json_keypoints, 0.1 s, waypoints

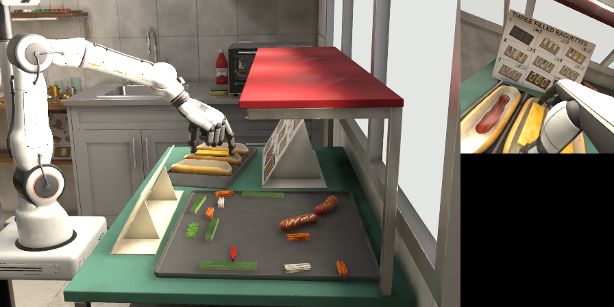R 517 334 68, 4 25 -97, 98 -20 -1, 77, tips 21 0 177, 21 133 178, 9 64 89, -15 61 79, -31 60 72. Base. Camera 720 -1406 540, -8 96 -27, 100 8 -2
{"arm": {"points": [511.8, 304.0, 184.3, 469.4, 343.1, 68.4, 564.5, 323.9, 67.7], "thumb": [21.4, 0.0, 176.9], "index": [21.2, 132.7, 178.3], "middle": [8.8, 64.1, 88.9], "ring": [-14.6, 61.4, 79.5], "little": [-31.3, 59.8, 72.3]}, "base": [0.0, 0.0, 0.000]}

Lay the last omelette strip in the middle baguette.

{"arm": {"points": [511.5, 303.9, 179.0, 469.5, 344.6, 63.1, 566.6, 324.4, 63.2], "thumb": [21.3, -1.1, 177.0], "index": [21.6, 134.8, 178.4], "middle": [8.8, 64.1, 88.8], "ring": [-15.0, 61.9, 79.0], "little": [-30.2, 58.8, 72.9]}, "base": [0.1, -0.2, 0.000]}
